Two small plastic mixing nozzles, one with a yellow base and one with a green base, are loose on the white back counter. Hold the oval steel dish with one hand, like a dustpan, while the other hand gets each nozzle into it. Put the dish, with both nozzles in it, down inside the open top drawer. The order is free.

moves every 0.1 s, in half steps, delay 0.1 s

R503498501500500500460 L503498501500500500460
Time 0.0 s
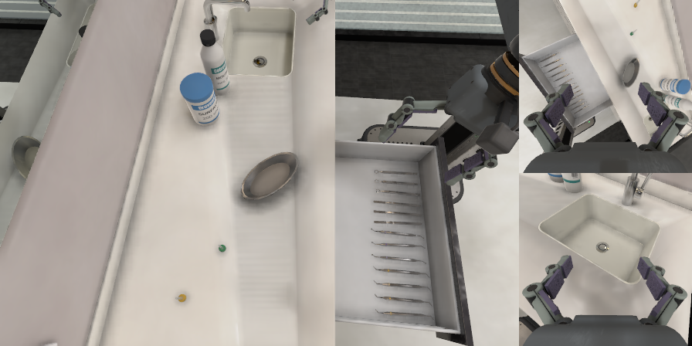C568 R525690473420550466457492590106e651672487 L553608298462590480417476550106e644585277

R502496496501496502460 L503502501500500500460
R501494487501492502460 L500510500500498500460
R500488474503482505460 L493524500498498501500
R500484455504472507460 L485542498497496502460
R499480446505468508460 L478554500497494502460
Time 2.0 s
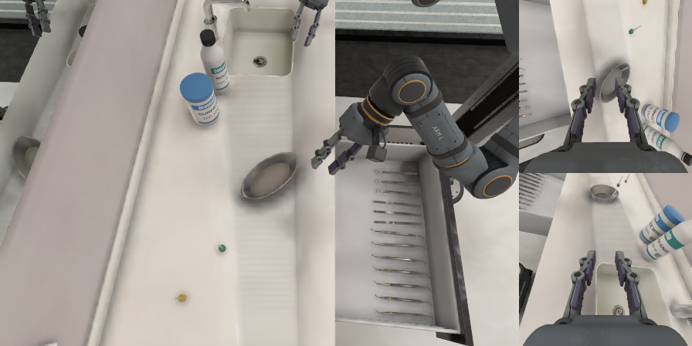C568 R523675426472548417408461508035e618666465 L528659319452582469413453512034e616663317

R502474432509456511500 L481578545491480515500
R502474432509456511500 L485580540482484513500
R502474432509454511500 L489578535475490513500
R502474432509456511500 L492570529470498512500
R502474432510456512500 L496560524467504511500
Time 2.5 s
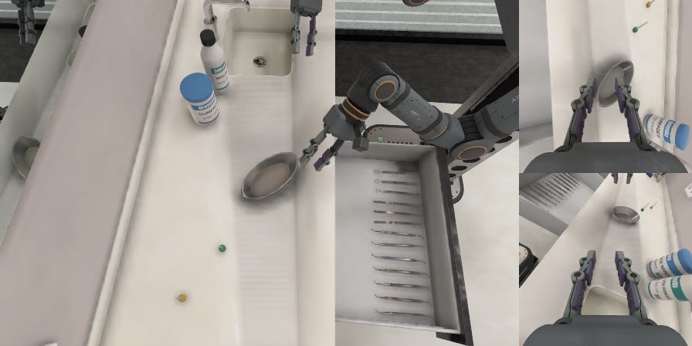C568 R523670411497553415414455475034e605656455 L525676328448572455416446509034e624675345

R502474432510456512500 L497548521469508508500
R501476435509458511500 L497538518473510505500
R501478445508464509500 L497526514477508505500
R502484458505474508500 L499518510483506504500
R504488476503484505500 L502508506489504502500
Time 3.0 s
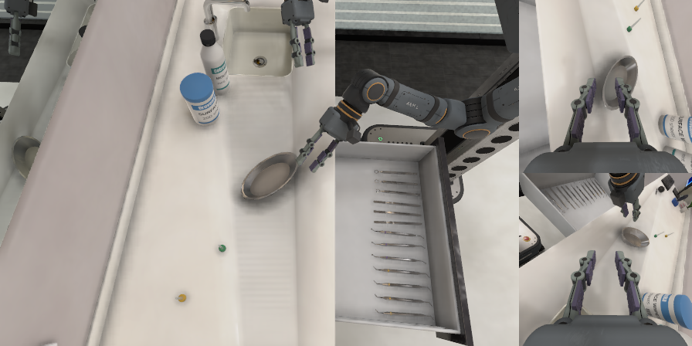C568 R523666397517558421430451449035e594640448 L524684331443560445420446524034e633677357

L502502503
R503496498
hold
hold
hold
hold
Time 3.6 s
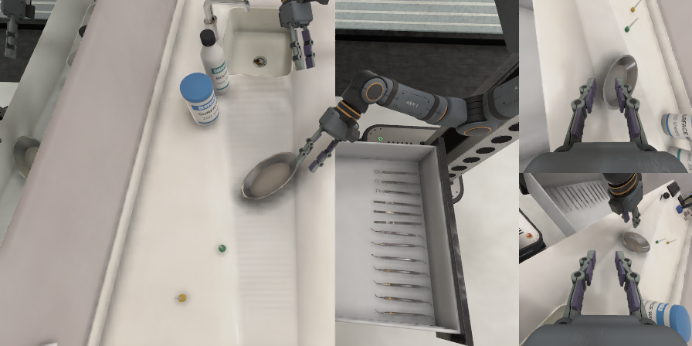C568 R523665396519559422432451446035e593638447 L524685331442559444420446526034e634677358

hold
R507496503 L506496501
hold
R507496503
R506496501 L503496501
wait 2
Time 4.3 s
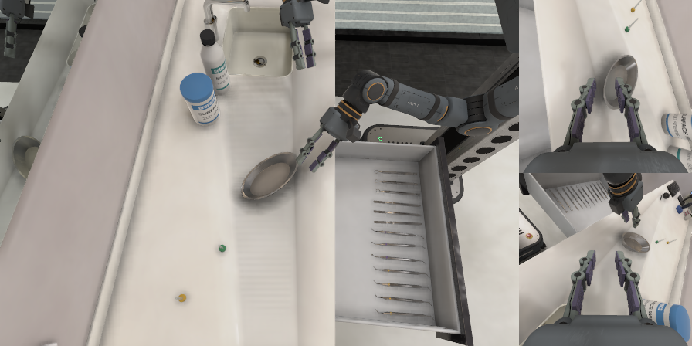C568 R523665396519559422431451446034e594639447 L524685331442559444420446526034e634677358

L494508502
L486522504
L475542506
L469552510502500499500
L470550509
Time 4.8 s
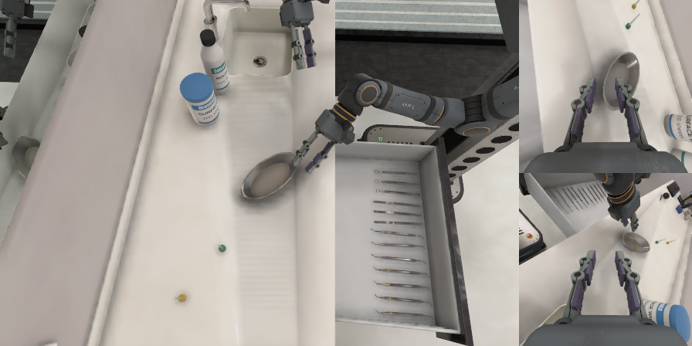C568 R523665396519559422431451446034e594639447 L520691332442559444420447526034e632677358

L478538509
L490522506
L498508504501502502500
hold
L503498501501500502466
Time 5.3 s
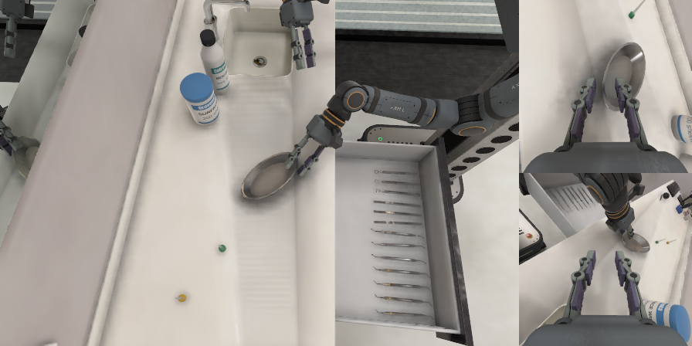C568 R523665396519559421431451446034e594639447 L517696333442560445420446526034e630676357

L502498499500500500500
hold
L501496502
hold
hold
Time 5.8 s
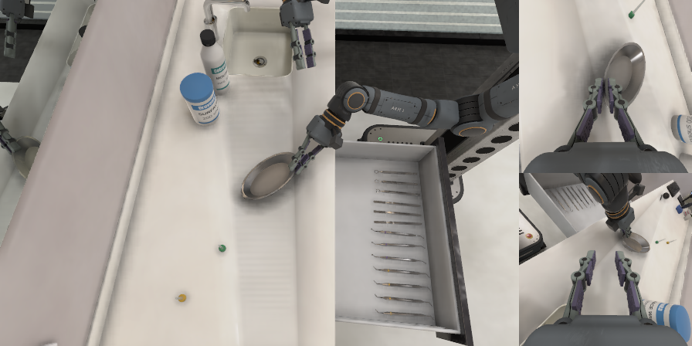C568 R523665396519559421431451446034e594639447 L517696333442560445420446526008e630676357

L503498501
hold
L503496501
L503484501
L503470501
L500456500
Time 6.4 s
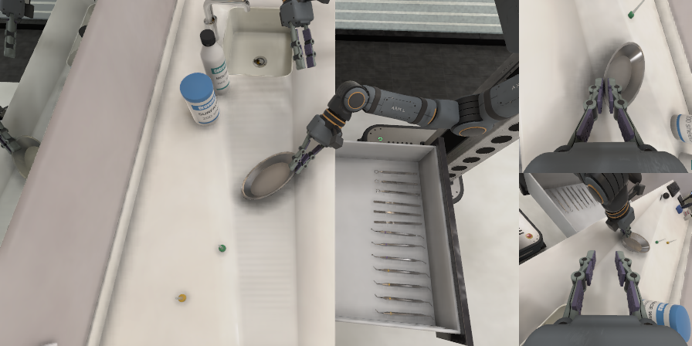C568 R523665396519559422431451446034e594639447 L517695333442560445420446526007e630676358

L501456502
L503466501
hold
hold
hold
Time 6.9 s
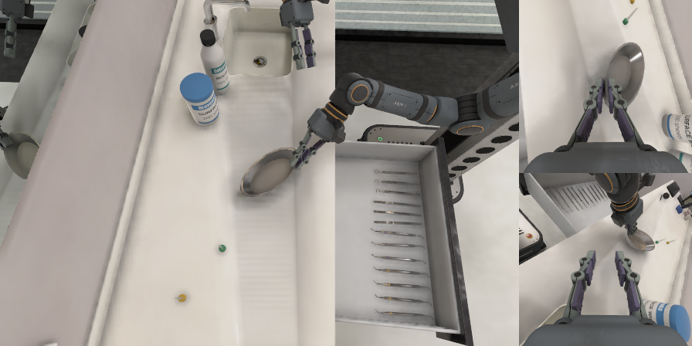C568 R523665396519559421431451446034e594639447 L517689333442560445420446526007e628676358

hold
L498494497503498505500
L492488491510494508500
L485480481517490513500
L478476473524488516500
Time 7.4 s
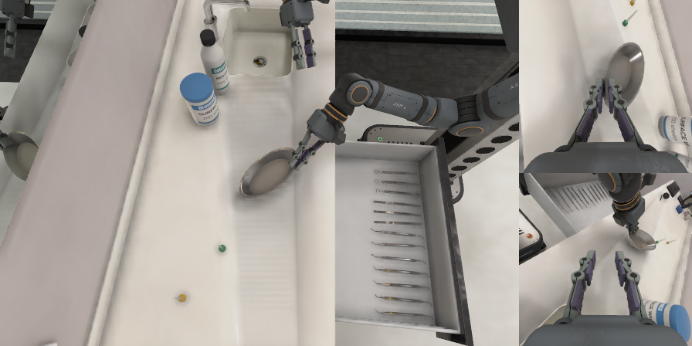C568 R523665396519559421431451446034e594639447 L515688332442561446421443521007e627676356

L474470467529486520500
L470468464533484522500
L469464463536482522500
L469464463536482522500
L469464463537482524500
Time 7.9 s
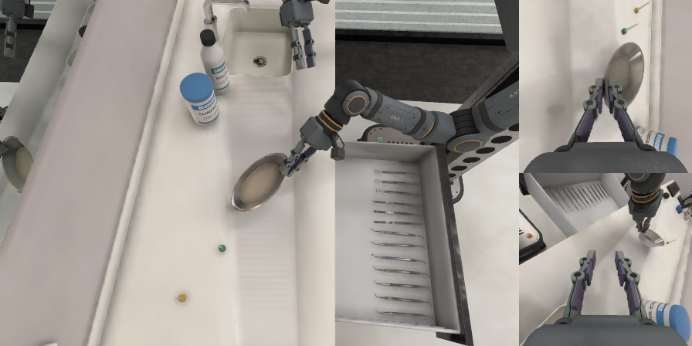C568 R523665396519559421431451446034e594639447 L509681324438564454430429495007e620673342

L469466463537482524500
L469464463537480524500
L470464464536480522500
L470464464536482522500
L469464463536482522500
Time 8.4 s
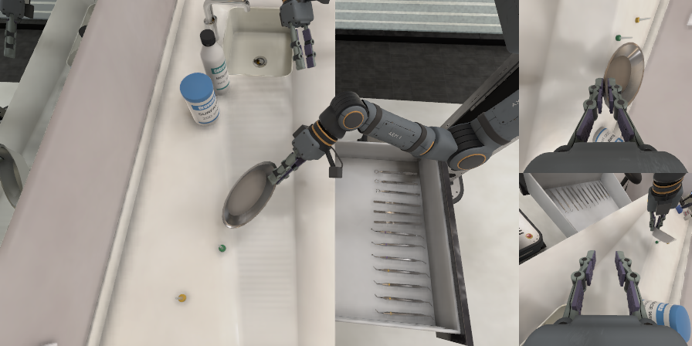C568 R523665396519559422431451446034e594639447 L501675316434565463445424465007e614668330

L469464463536482522500
L469464463536482522500
L469464463534482524500
L470462464535482525500
L470462464535482525500
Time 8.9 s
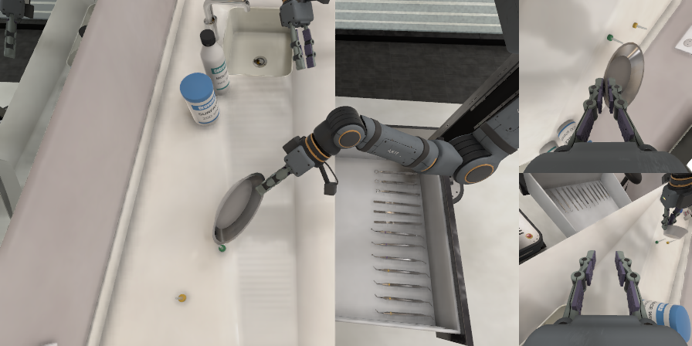C568 R523665396519559422431451446034e594639447 L494668307428562471464430439007e611662319

L469462463536482522500
L469464463536482522500
L469464463536482522500
L470464464536480522500
L470462464537480524500
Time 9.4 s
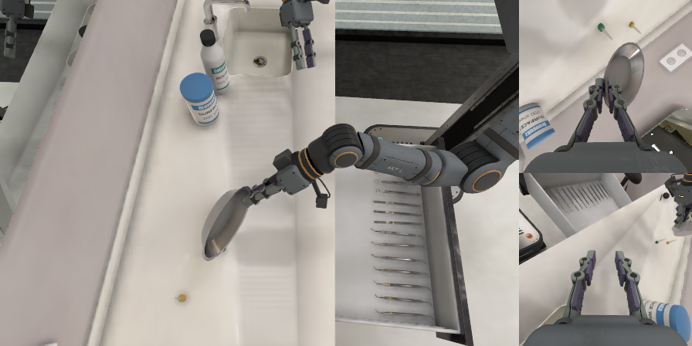C568 R523665396519559422431451446034e594639447 L486661299421557477485446418007e608656313

L469462463535482525500
L469462463534482524500
L471464462534482524500
L472462463536480522500
L470464464536482522500
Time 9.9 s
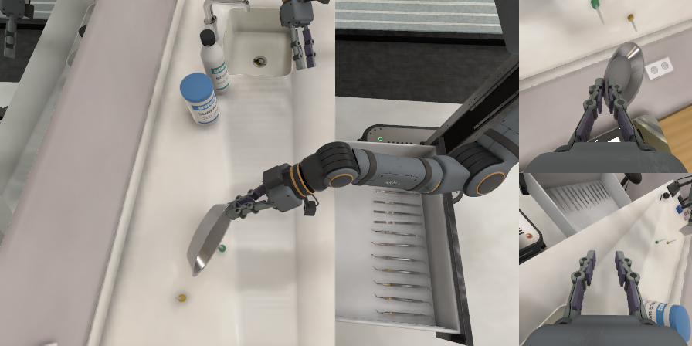C568 R523665396519559422431451446034e594639447 L479654290415549480505469405007e604650310

L470462464536482522500
L469462463534482524500
L471462462534480524500
L471464462534480524500
L472464463536480522500
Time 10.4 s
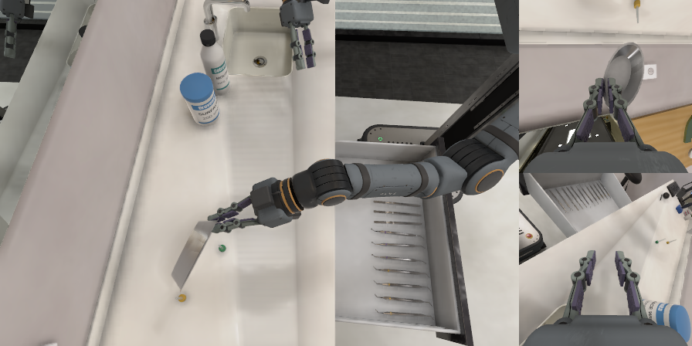C568 R523665396519559422431451446034e594639447 L471647282411540480521498402007e599645310

L472462463537482524500
L470462464537482524500
L472462463534480524500
L472464463534480524500
L474466467532482520500
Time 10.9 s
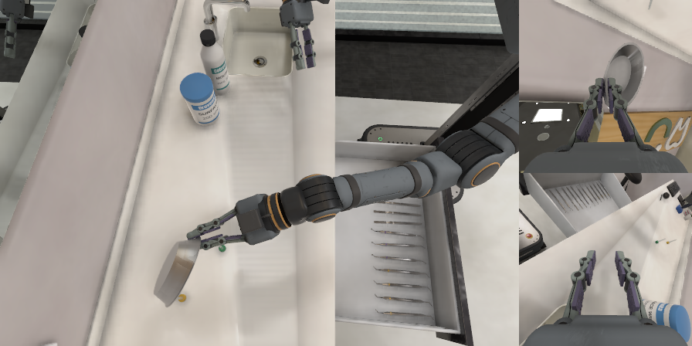C568 R523665396519559422431451446034e594639447 L464639273408531476533529410007e593637312

L476468470531484518500
L482472478524488516500
L488478484517490513500
L496486493
hold
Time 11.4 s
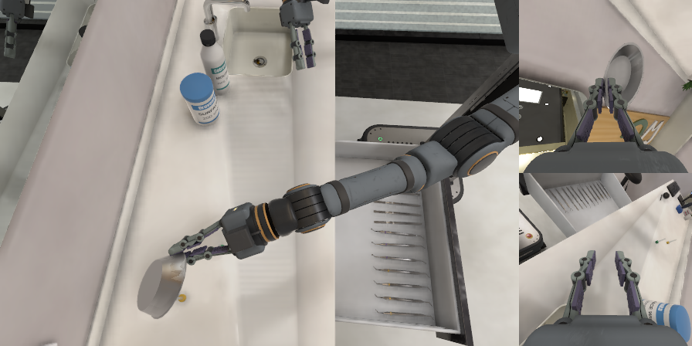C568 R523665396519559422431451446034e594639447 L459635267407525473536548420007e588629314

L504494502
hold
hold
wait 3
L508496505
L510494508
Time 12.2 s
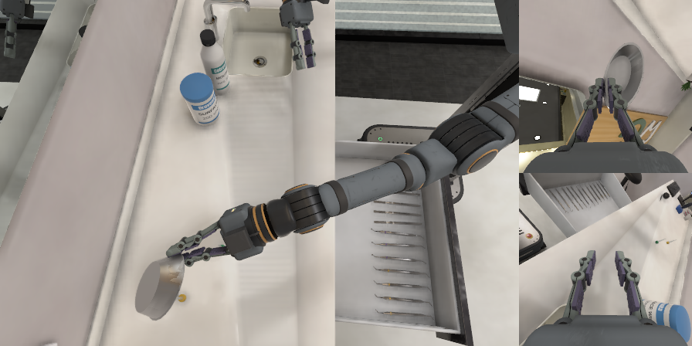C568 R523665396519559422431451446034e594639447 L459635267407525473536548420007e587628314

hold
hold
hold
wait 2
L507500503
R504496502e494498502 L507504503e495504503
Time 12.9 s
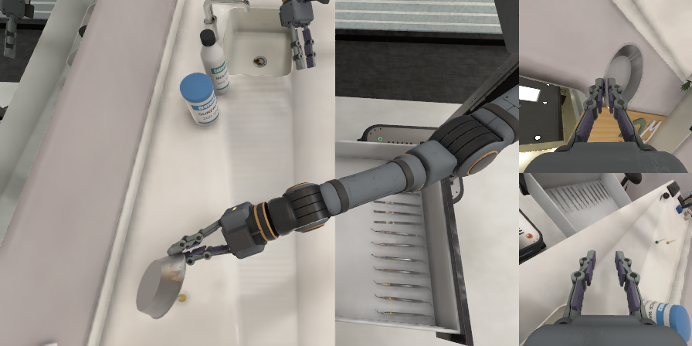C568 R523665396519559422431451446034e594639447 L459635268407525473536548420007e588629313

Re493504500 L505512504e495510503
Re493510500 L505518504e495518503
Re493514500 L505524504e495524503
Re493518500 L505530504e495530503
Re490522499 L507536503e495534503
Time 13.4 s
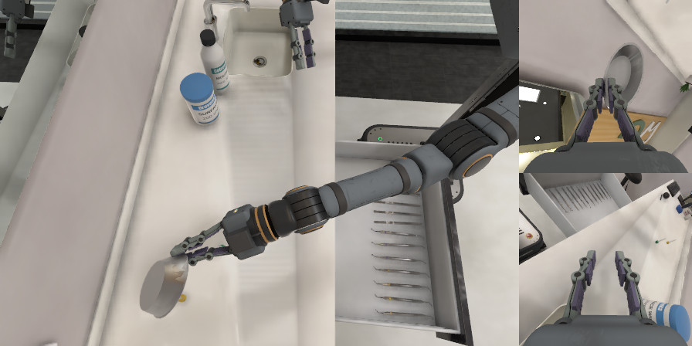C568 R523665396519559422431451446035e593643447 L459640268407525473536548420007e588634313

Re490524499 L505540504e495538503
Re488524500 L505542504e495542503
R506496501e488526500 L505546504e495544503
Re488524500 L505548504e495546503
Re488522500 L507548503e495546503
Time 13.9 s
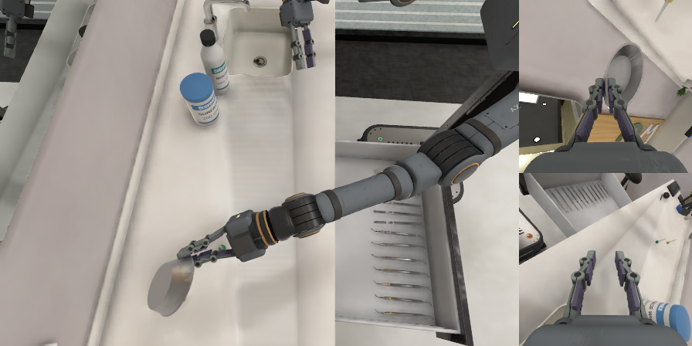C568 R523664396519559422431451446035e592650446 L459651268407525473536548420007e588645314

Re488522500 L507548503e495544503
Re488520500 L507548503e495544503
R504498502e488518503 L505546504e495542503
Re489518502 L505544504e495542503
Re489516502 L505540504e495540503
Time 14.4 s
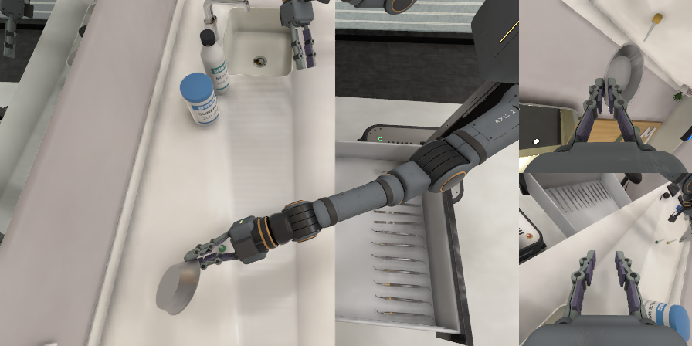C568 R523665396519559422431451446034e590656446 L459662268407525473536548420007e588655314

Re489516502 L504534502e495538503
R504498502e489514502 L504528502e495538503
Re491510501 L507522503e495530503
Re494504502 L507516503e497522502
L507510503e497512502
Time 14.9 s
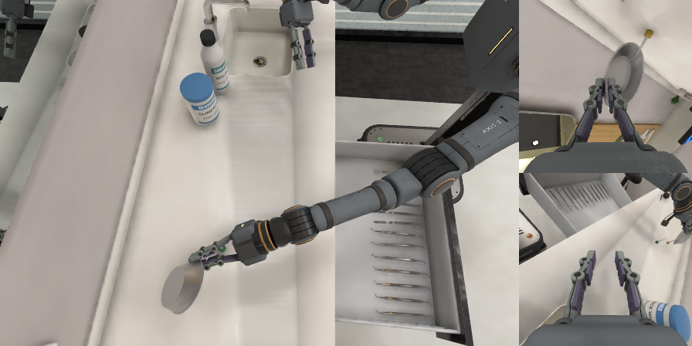C568 R523664396519559422432451446035e589660447 L459669268407525473536548420007e588664313

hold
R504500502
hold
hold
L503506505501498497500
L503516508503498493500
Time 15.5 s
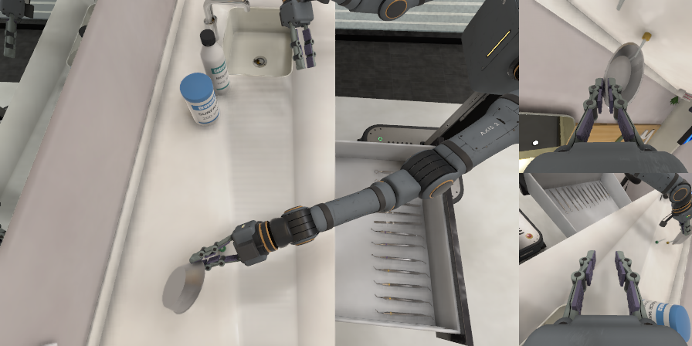C568 R523665396519559422431451446035e588661447 L460670268407526473537548420007e588665314

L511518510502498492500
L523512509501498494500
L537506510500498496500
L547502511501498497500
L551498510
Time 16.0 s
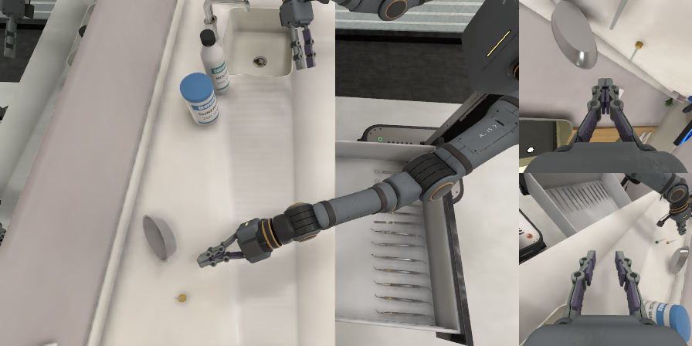C568 R523665396519559422431451446035e588661447 L464673269409530471541547422000e592671312

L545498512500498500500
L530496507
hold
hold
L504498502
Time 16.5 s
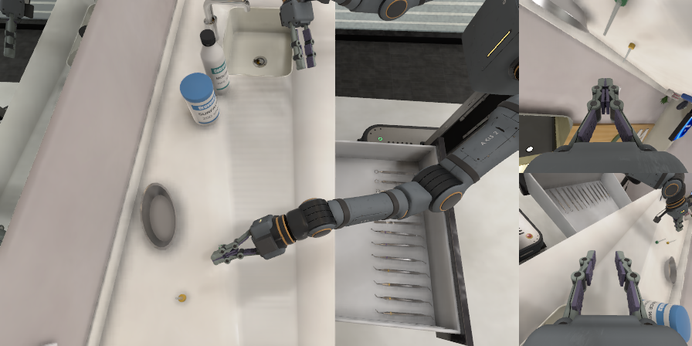C568 R523665396519559422431451446035e588661447 L470674270409531470541547422000e598676309

hold
hold
R503498501 L504496502520494506526
R499500498498502501500 L504496502545486514500
R497502495 L502496503575474526500
R493502493497504502500 L501496502600466534500
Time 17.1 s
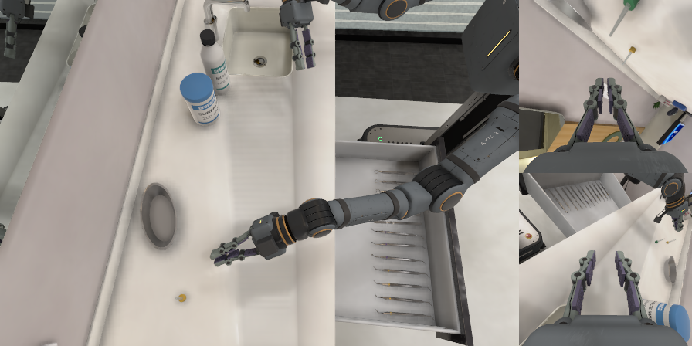C568 R523665396518559421431450447034e588661447 L470674270410531471543566438019e598676308

R491502489495504503500 L502496503615460539500
R491502489495506503500 L504496502620460540500
R495502492 L504496502623460541500
R497502495 L503498501623460541500
R499500498498502501500 L503496501623458541500
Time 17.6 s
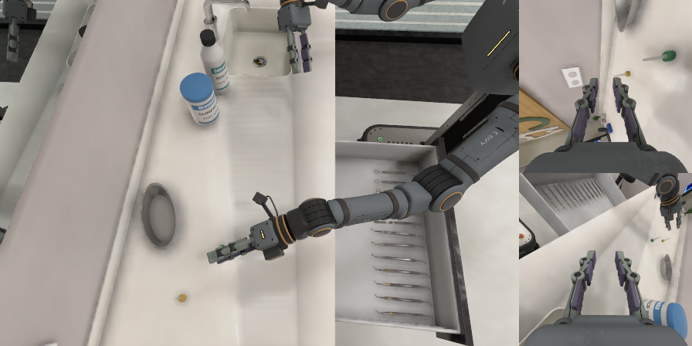C568 R520666393515557419430448450035e588661446 L470674270409531471523594526026e598676308

L504496502620460540500
L504496502602466535500
L504498502581472527500
L502500503552482514500
L503504508532490501500
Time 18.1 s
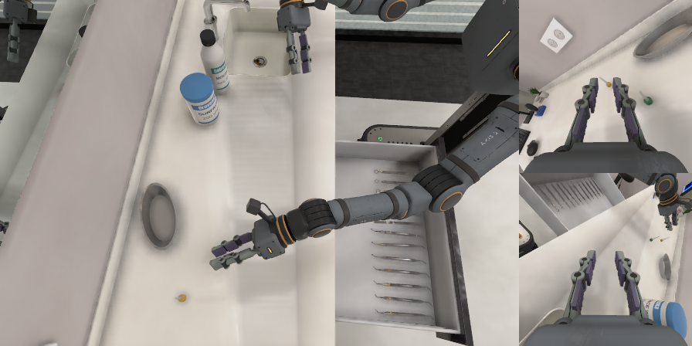C568 R520666393515557419430448451034e589661446 L470674270410531470491554583026e597676309

L503508512523492492500
L502514515526492486500
L502518518530490481500
L503522519534490479500
L502522522537490479500
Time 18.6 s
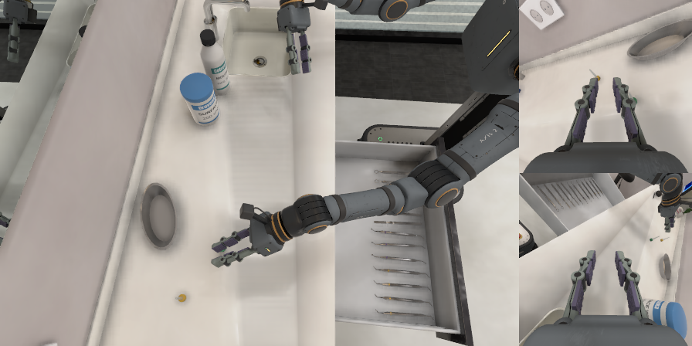C568 R520666393514557419430448451035e589661446 L469678273416546473490537593026e593672311

L504522521537490479500
L502522522537490479500
L504522521535490478500
L504520521535490478500
L504518521532492480500
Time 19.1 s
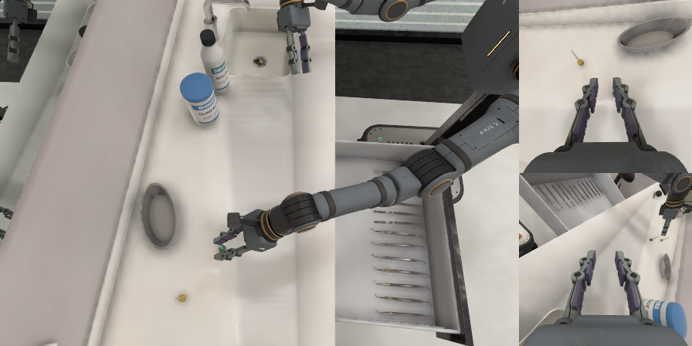C568 R520666393514557419430448451035e589661446 L469683277426565482487512598026e586662315

L505514518526492486500
L506508513517494489500
L505502508
L506498506503500498500
L505498504502500499500
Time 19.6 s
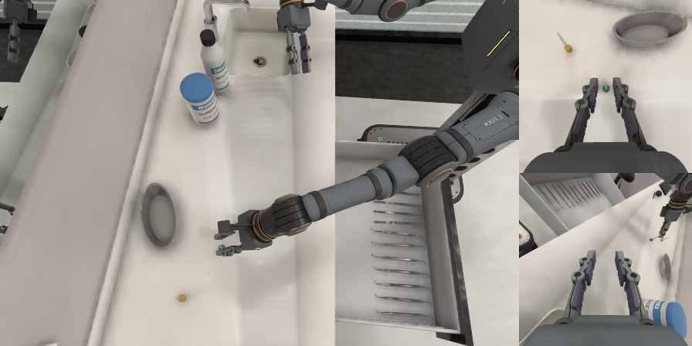C568 R520666393514557419430448451035e589661446 L469686279432573488483500599026e583654317

hold
hold
hold
L507504503
L507510503
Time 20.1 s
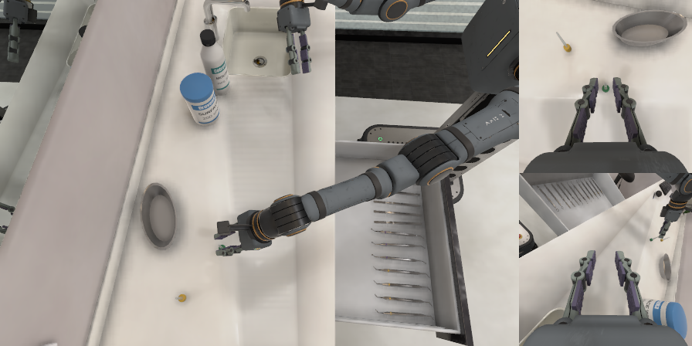C568 R520666393515556419430448451035e589661446 L469686279433573489483500599026e583653317

L505516504499498503500
L505516504
L505512504
hold
hold
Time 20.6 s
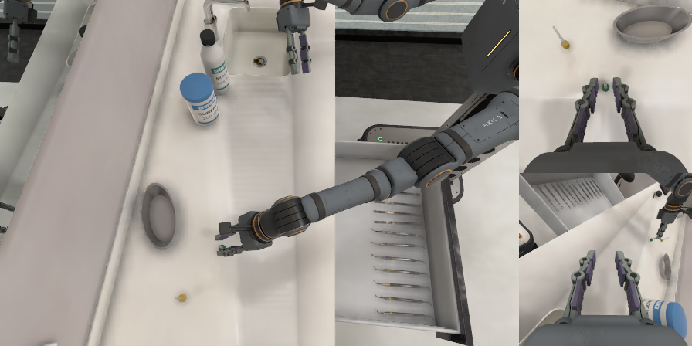C568 R520666393515557419430448451035e589661446 L469690279432572488482500598026e583656317

L507496503500500500474
hold
hold
hold
hold
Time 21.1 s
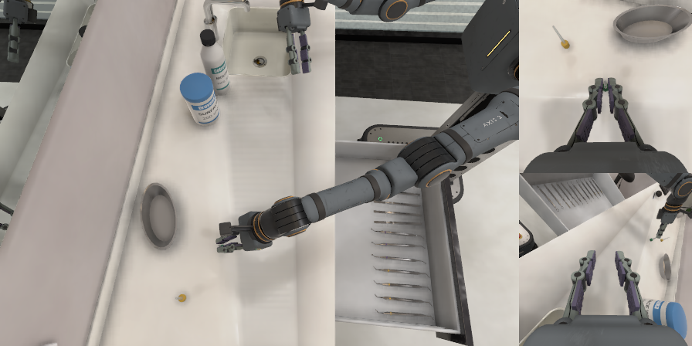C568 R520666393515557419430448451035e589661446 L469690279432573488483500598003e583655317

hold
hold
hold
L505494504
L505488504
L505482504
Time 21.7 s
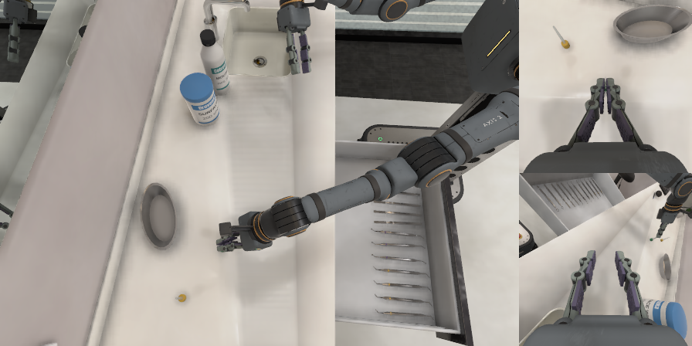C568 R520666393515557419430448451035e589661446 L469689279432573488482500598003e583655317

L505476504
L507476503
L506482501
hold
hold
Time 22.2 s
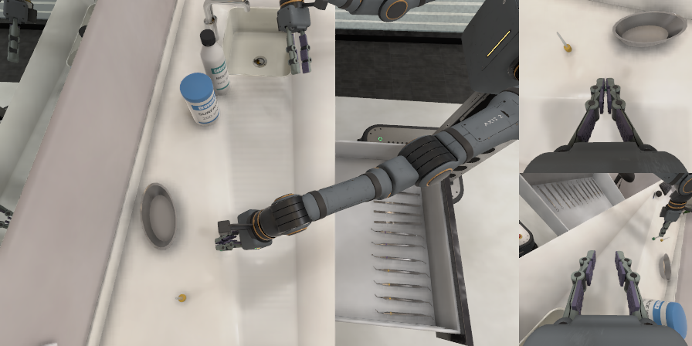C568 R520666393515556419430448451035e589661446 L469686279432573488483500598003e583654317

hold
hold
L499490510496500505500
L492482517493502511500
L478470528488504519500
L467458538484508527500
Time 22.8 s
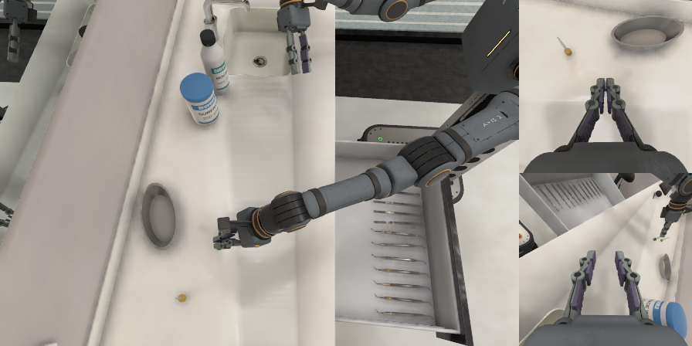C568 R520666393515557419430448451035e589661446 L467683281428568486483502599003e583657318

L457450544479510534500
L451446550477510538500
L448442552476510541500
L448442552476510541500
L451442553476510541500
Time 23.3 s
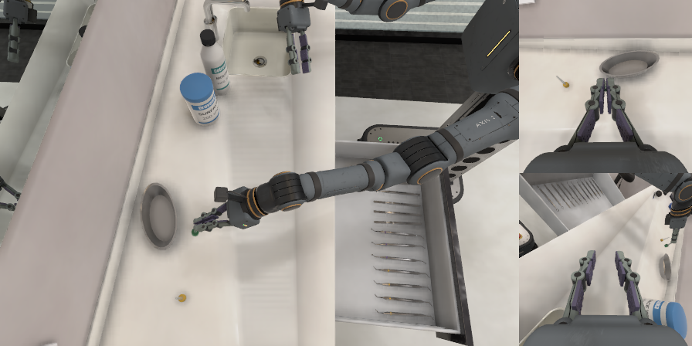C568 R520666393515557419430448451035e589661446 L455673291412544483488515598003e583663322

L452442552476510541500
L452444552477508538500
L455446548480508536500
L465456539483508530500
L479468527488504522500
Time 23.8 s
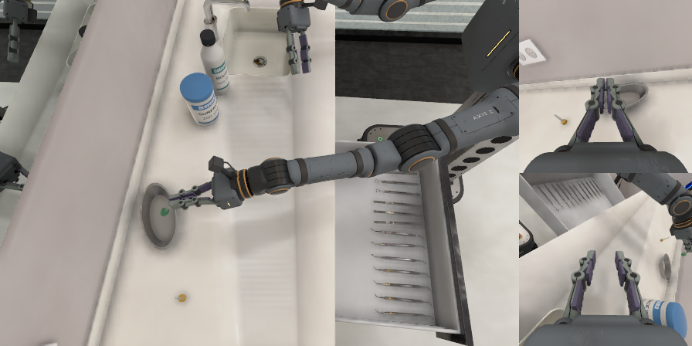C568 R520666393514557419430448451035e589661446 L444662301402515485489527596003e580658329

L494480513
hold
hold
hold
hold
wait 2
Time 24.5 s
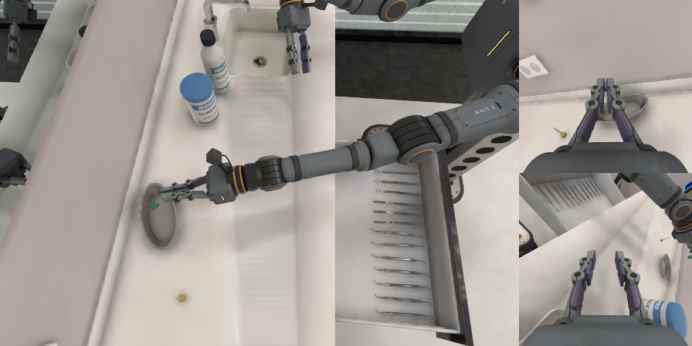C568 R520666393515556419430448451034e589661446 L442660303402510485488529595003e578655330

hold
L509496504
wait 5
L508502505
R504496502e495498503 L508510505e498506501
Re494502502 L508518505e498516501
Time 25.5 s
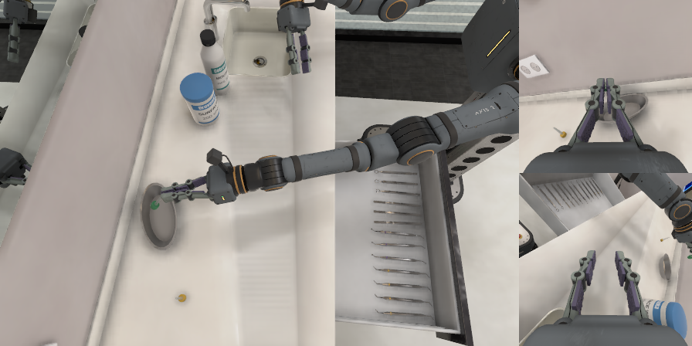C568 R520666393515557419430448451034e589661446 L443660303402510484488529595003e579656330

Re492506503 L507524503e498526501
Re492506503 L507530503e498532501
Re490508504 L507536503e498536501
Re490508504 L507540503e498542501
Re494504502 L508540505e498528501
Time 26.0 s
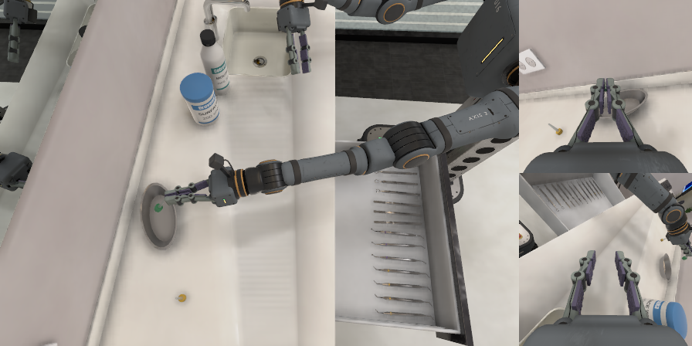C568 R520666393515557419430448451035e587664446 L443668303402510485488529595003e579664330

Re492504503 L508538505e498530501
Re492506503 L507542503e498536501
Re492506503 L507542503e498544501
Re493506504 L507544503e498546501
Re493504504 L507542503e498548501
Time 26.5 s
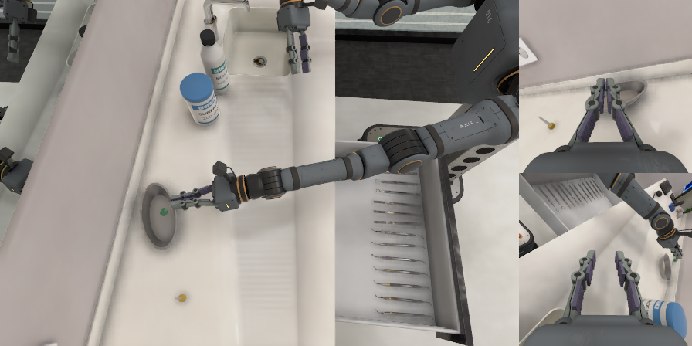C568 R520666393515557419430448451034e586667447 L443678303402510485488529595003e578672330

Re495502503 L508540505e500550500
Re496500505 L508534505e500546500
R504498502e498498504 L507528503e500538500
L507522503e499524503
R506500501 L508514502e498518501
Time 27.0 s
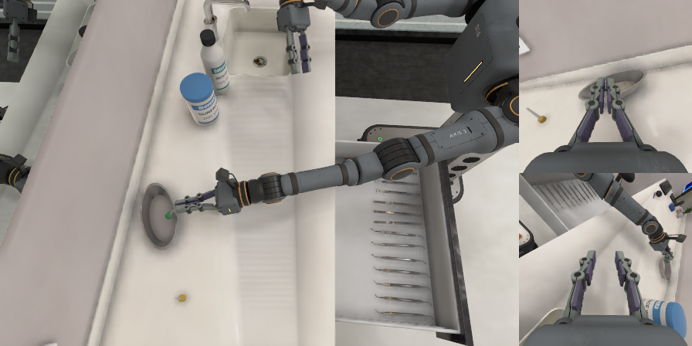C568 R520666393515557419430448451034e585668448 L443686303402510485488529595003e578682330

hold
hold
hold
L507506503501502497500
L508512505501502494500
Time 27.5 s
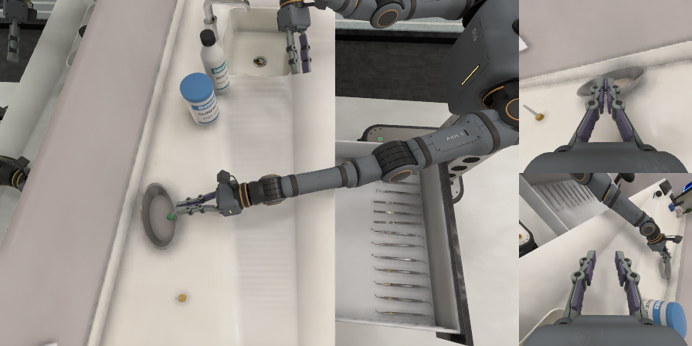C568 R520666393515557419430448451034e585669447 L443688302402510485488529595003e579684330

L512510504504502488500
L518502505505502482500
L525492506508504476500
L532488506511504469500
L536486505513504468500
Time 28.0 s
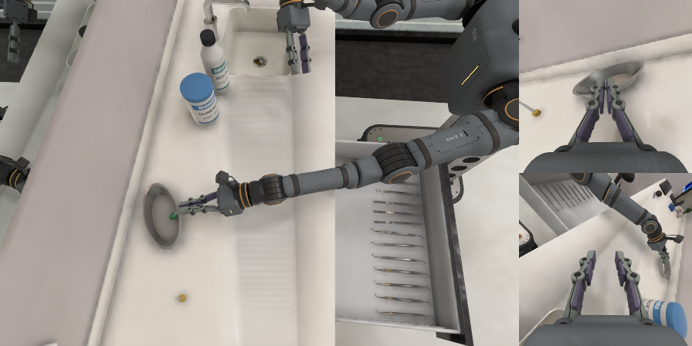C568 R520666393515556419430448451034e585669447 L445690303403522487494527596003e579686328

L538488504513504468500
L539490506514504470500
L538490507512504471500
R504498502 L530492507511502476500
L524494504508502483500
